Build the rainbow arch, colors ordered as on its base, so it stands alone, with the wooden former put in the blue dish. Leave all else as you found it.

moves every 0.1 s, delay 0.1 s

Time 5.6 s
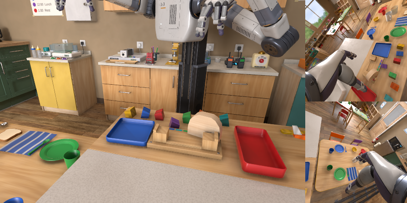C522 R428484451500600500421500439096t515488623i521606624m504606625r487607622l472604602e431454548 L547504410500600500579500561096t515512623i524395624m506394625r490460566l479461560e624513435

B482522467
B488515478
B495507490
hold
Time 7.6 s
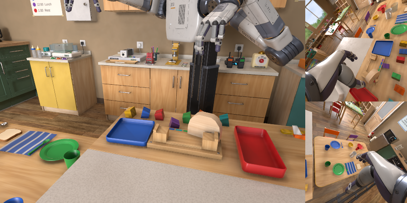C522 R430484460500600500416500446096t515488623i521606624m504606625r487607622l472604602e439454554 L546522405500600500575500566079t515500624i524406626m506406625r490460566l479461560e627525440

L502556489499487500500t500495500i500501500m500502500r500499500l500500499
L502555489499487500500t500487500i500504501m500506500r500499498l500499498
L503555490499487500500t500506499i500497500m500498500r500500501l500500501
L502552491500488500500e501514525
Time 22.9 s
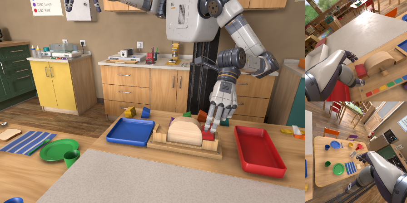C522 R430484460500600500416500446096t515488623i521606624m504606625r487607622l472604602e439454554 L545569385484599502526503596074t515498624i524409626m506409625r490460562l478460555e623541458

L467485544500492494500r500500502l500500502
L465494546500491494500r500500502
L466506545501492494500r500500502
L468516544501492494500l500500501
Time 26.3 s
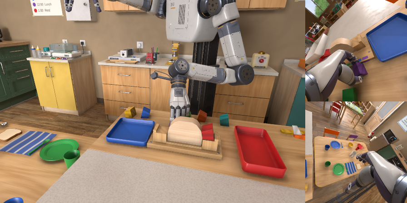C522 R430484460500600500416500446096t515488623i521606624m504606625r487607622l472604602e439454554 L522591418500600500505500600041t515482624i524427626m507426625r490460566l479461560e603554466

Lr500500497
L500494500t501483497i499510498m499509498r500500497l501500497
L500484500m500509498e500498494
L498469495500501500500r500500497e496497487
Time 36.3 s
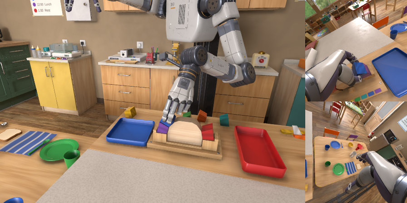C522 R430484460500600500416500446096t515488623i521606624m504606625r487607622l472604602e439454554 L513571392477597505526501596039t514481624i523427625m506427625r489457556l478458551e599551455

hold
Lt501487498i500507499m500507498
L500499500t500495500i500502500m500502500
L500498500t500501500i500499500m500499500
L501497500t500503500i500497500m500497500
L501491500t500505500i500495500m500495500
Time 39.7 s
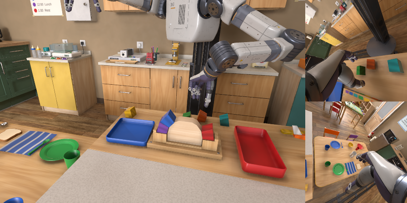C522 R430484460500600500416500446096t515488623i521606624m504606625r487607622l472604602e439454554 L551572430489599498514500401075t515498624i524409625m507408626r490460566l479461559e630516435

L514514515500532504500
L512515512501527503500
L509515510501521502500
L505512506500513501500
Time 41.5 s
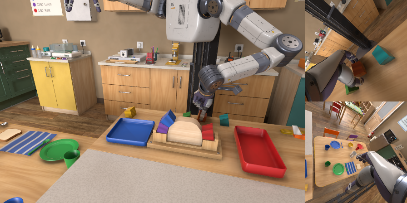C522 R430484460500600500416500446096t515488623i521606624m504606625r487607622l472604602e439454554 L555592436485599504472499404057t515489624i524417625m507416625r490460566l479461559e625522435

Lt500500501i500501500m499500500r500500501l500500501
Lt500501500m499500500
Lt500502500m500499500
Lt500489499i500512500m500512500
hold
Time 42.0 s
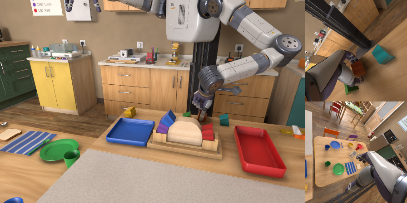C522 R430484460500600500416500446096t515488623i521606624m504606625r487607622l472604602e439454554 L554592436485599504472499404056t515489625i524418625m506417625r490460566l479461560e624522435

Lt500488500i500512500m500512500
Lt500501500i500502500m500502500
Lt501493499i499502499m500501499r500500498l500500499
Lt501486497i499505498m500504498r500500497l501500497
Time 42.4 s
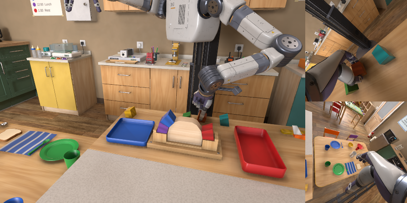C522 R430484460500600500416500446096t515488623i521606624m504606625r487607622l472604602e439454554 L554592436485599504472499404041t515483625i524427626m506427626r490460566l479461560e624522435

Lt502481496i499507498m500506498
Lt501483497m500507498r500500497
L500494500t501483497i499510499m500509498r500500497l501500497
L500483500
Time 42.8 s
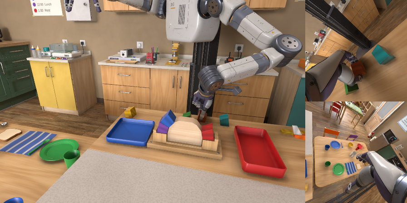C522 R430484460500600500416500446096t515488623i521606624m504606625r487607622l472604602e439454554 L554592436485599504472499404039t515480624i524426625m506426625r490460563l479461557e624522435

L499474497500494501500r500500497
L498471492501484502500i499510498r500500497l500500498
L497474486501474504500e520493514
L497479482500468505500e521500523
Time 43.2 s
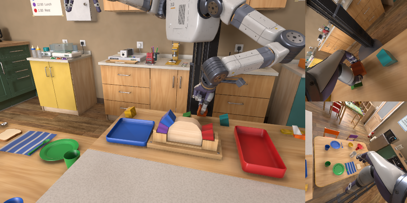C522 R430484460500600500416500446096t515488623i521606624m504606625r487607622l472604602e439454554 L554581433482598502489500401039t515481624i523427626m506427625r491460559l479461554e629517435

L496483481500465505500t501482496r500499498l500499498
L496486481499464505500
L495487481499463505500
L495488481498463505500r499499499l500499499
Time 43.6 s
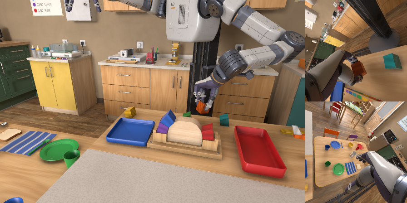C522 R430484460500600500416500446096t515488623i521606624m504606625r487607622l472604602e439454554 L552576426477597491535500406039t515481624i523427626m506427625r491460557l479460552e636520447

L495488481497464505500
L495489481496464504500
L494489481496464504500r500498499l500499499
L493490481496464503500
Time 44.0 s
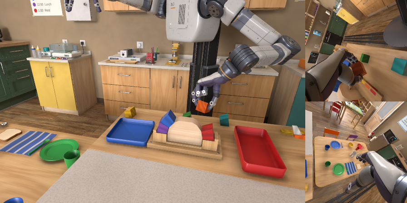C522 R430484460500600500416500446096t515488623i521606624m504606625r487607622l472604602e439454554 L550571418479595477574500433039t515481624i523427626m506427625r490459556l478459551e640525459

L493490481495464503500
L493491481495464502500
L493491481495463502500
L493492481495464501500e481528521
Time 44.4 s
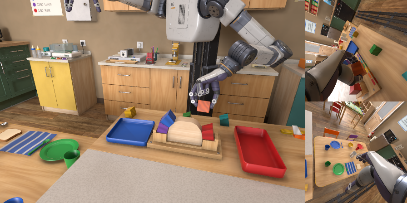C522 R430484460500600500416500446096t515488623i521606624m504606625r487607622l472604602e439454554 L548568410491593464596499473039t515481624i523427626m506427625r490457556l478458550e638531467

L492493480494463501500
L492493480494464500500
L492494480495464499500
L492494480495464499500e450536508
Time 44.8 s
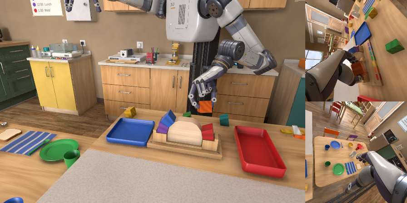C522 R430484460500600500416500446096t515488623i521606624m504606625r487607622l472604602e439454554 L546565403509590458598500519039t515481624i523427626m506427625r490457556l478458550e627543473

L492495478495463498500
L491496478495463497500
L492497478495463496500
L492498478496464496500
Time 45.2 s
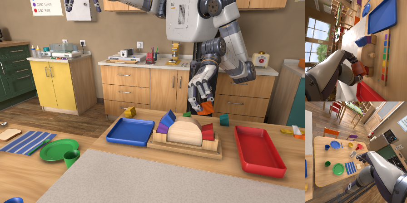C522 R430484460500600500416500446096t515488623i521606624m504606625r487607622l472604602e439454554 L543563395531587462578500563039t515481624i523427626m506427625r490457556l478458550e605555474

L492499478496464495500
L492501478497465495500
L493503480498469495500
L495505483499474496500
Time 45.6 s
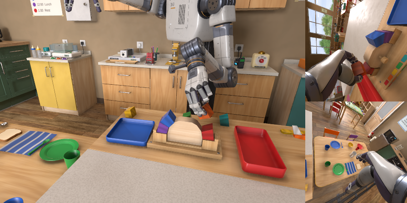C522 R430484460500600500416500446096t515488623i521606624m504606625r487607622l472604602e439454554 L541563387549584477543500590039t515481624i523427626m506427625r490457556l478458550e583559468

L497507488499482497500
L498508494499490498500e491498492
L500506497499496499500e502498494
L501503499e504499495
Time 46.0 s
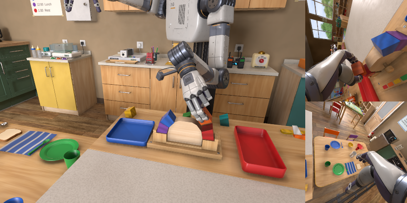C522 R430484460500600500416500446096t515488623i521606624m504606625r487607622l472604602e439454554 L540566384555582485527500596039t515481624i523427626m506427625r490457556l478458550e577558465

Le501499498
hold
L499500500500500500500
L500500500
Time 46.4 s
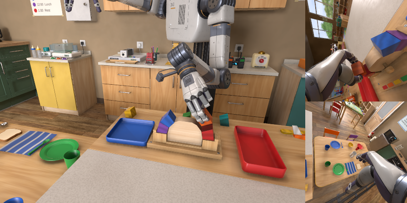C522 R430484460500600500416500446096t515488623i521606624m504606625r487607622l472604602e439454554 L540566384555582485526500596039t515481624i523427626m506427625r490457556l478458550e577558465

L501503500499500500500
L503507500498500500500
L503511500
L502511500
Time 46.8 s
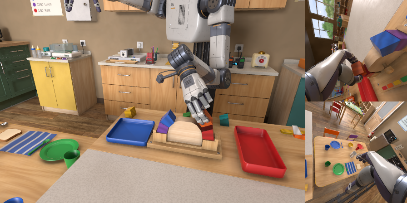C522 R430484460500600500416500446096t515488623i521606624m504606625r487607622l472604602e439454554 L541568384555582484526502596039t515481624i523427626m506427625r490457556l478458550e578559466

L500510500
L500507500
L500505500
L500502500
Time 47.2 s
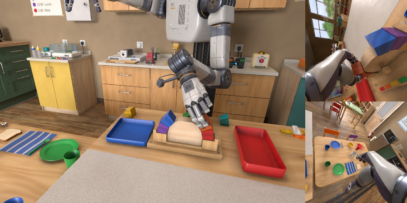C522 R430484460500600500416500446096t515488623i521606624m504606625r487607622l472604602e439454554 L541571384555582484526502596039t515481624i523427626m506427625r490457556l478458550e579559467

hold
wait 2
Lt503483496i500509498m499508497
L500500500t502489498i500505499m499505498
Lt500498500i500501500m500501500
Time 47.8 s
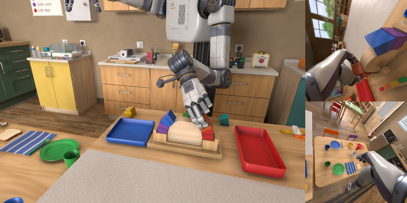C522 R430484460500600500416500446096t515488623i521606624m504606625r487607622l472604602e439454554 L541571384555582484526502596039t515481624i524427626m506427625r490457556l478458550e579559467

L500499500t499502500i499498500m501498500
L500498500t500504500i499496500m501496500
L499495500t500507500i500491500m500492500r500501501l500501501
L497489501t500517500i500482500m500483500r500503503l501503503
L495480501t500513500i500486500m500486500r500502506l500501504
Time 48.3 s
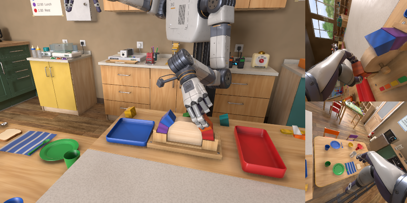C522 R430484460500600500416500446096t515488623i521606624m504606625r487607622l472604602e439454554 L541570384555582484526502596051t514487624i523420626m507420625r490458556l478459551e578559467

L494468503r500501504l500501503
L500464507502500505500t501502500r500500503l500500506
L515473517505500516500r500500502e511501506
L532490527508500527500r500500502e535503522
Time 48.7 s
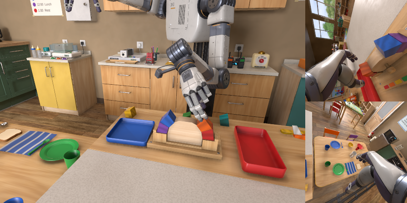C522 R430484459500600500416500446096t515488623i521606624m504606625r487607622l472604602e439454554 L540559386552584484526502596074t515498624i523409626m507409625r490460561l478461557e576558465

L543504533509500532500r500500502e558503536
L545513534509500534500r500500502e570497545
L545518533509500534500r500500502e579488553
L544519533509500534500r500500502e580477560
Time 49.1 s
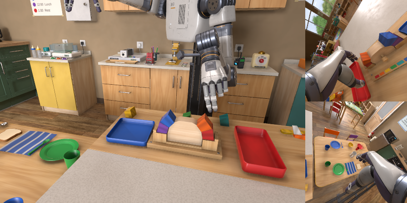C522 R431484460500600500416500446096t515488623i521606624m504606625r487607622l472604602e439454554 L554561398514599495526501596075t515498624i523409626m507409625r490460564l478460559e601557480

L543520533510500533500e579465565
L544521534510500534500e574452566
L544522534510500534500e558450564
L544523534510500534500e535458558
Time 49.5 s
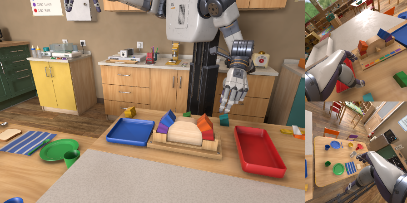C522 R430484460500600500416500446096t515488623i521606624m504606625r487607622l472604602e439454554 L568569411471595507526500596075t515498624i523409626m507408625r490460566l478460559e628542504

L541524532509500533500e513472548
L535524529508499530500e499485535
L525523523506499524500e494495521
L514521517505500517500e497498509
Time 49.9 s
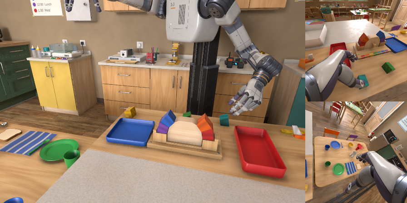C522 R430484460500600500416500446096t515488623i521606624m504606625r487607622l472604602e439454554 L582577422436575517525500597075t515498624i523409626m507408625r490460566l478460559e631534519

L505515509e502497502
L500509504501501504500e505496499
L498504501
hold
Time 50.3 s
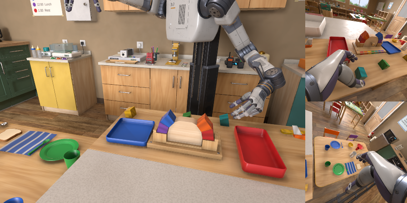C522 R430484460500600500416500446096t515488623i521606624m504606625r487607622l472604602e439454554 L584582426428567519526500597075t515498624i523409626m507408625r490460566l478460559e632533519

hold
hold
L495509501t500495500i500508500m500505500
L490518503i500509500
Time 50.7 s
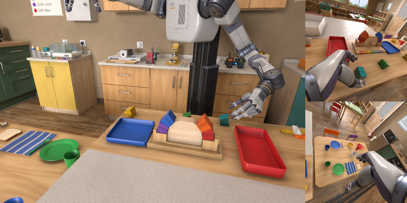C522 R430484460500600500416500446096t515488623i521606624m504606625r487607622l472604602e439454554 L584583426428567519526500597073t515497624i523410626m507409625r490460566l478460559e631534519

L487524504t500495500i500503500m500505500
L488522503t500495500i501503500m500505500
L491517502t500496500m500505500e495504499
L494511502t500499500i500499500m500501500e501500498
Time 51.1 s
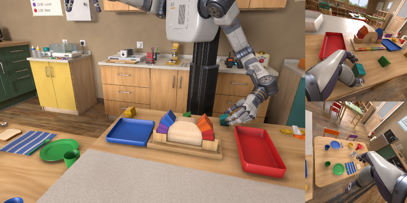C522 R430484460500600500416500446096t515488623i521606624m504606625r487607622l472604602e439454554 L579591427428567519526500597060t515491624i524417626m507416625r490460566l478460559e628537519

L497506501t500494500i500502500m500503500r500500499
Lt499500500i500500499m500501500r500500501
Lt500494500i500504500m500504500r500500499
Lt500501500i500501500m499500500r500500501
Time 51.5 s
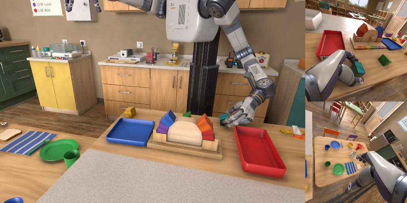C522 R430484460500600500416500446096t515488623i521606624m504606625r487607622l472604602e439454554 L578592428428567519526500597053t515487624i524419626m506419625r490460566l478460559e628537518

Lm500499500
Lt500490500i500511500m500511500
Lt500488500i500512500
Li500512500m500512500
Lt500500499i500501499m500501499
Lt500492499i499503499m500502499r500500499
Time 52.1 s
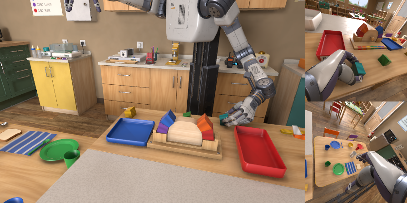C522 R430484460500600500416500446096t515488623i521606624m504606625r487607622l472604602e439454554 L578592428428567519526500597040t515483625i524427626m507427626r490460566l478460559e628537518

Lt501485497i499506498m500505498r500500497l501500498
Lt502481496i499508498m499507497
Lr500500497l501499497
L500494500t501482496i499510498m499509497r500500497
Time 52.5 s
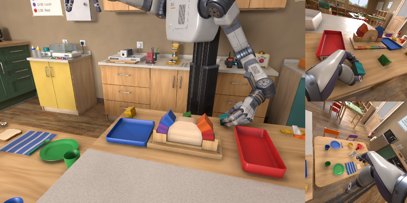C522 R430484460500600500416500446096t515488623i521606624m504606625r487607622l472604602e439454554 L578592428428567519526500597039t515481624i524427625m506427625r490460564l479460557e628537518

L500485500m500509498r500500497l500500498
L495475497499500495500r500500497l500500498
L484468492497500488500
L473468486495500480500r500500497l500499498
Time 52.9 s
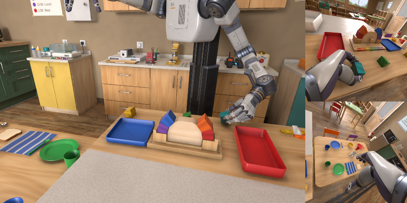C522 R430484460500600500416500446096t515488623i521606624m504606625r487607622l472604602e439454554 L577586427431570519526500597039t515481624i524427625m506427625r490460560l479460555e632533519

L466473483494500476500
L463478480493501474500
L460481478492500471500r500499498l500499498
L458481476491500468500
